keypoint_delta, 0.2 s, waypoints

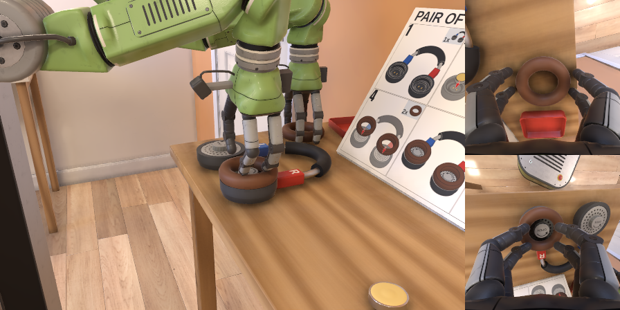R 18 246 606, -8 97 23, -32 -24 92, 39, tips 18 -27 146, 18 27 147, -18 27 147, -18 -28 147. L 142 302 884, 0 100 1, -8 -1 100, 95, tips 19 55 146, 18 -56 147, -18 -56 146, -18 55 147. Base. Camera 317, -1 38 93, 100 3 0

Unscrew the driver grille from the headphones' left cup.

R499507500501502496496496508t500494502i500500500m500500500r500499501 L501490500499499506500500495t500504500i500496500m500497500r500504500 B500500500
